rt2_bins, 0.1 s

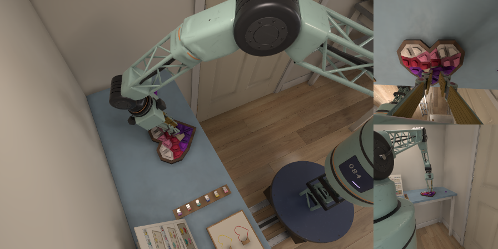R 687 -500 58, -43 6 -90, -14 -99 0, 23. Base. Camera 860 -7 986, -22 -45 -87, -90 43 1

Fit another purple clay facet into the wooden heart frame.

0 127 128 126 128 128 128 228 128 128 128
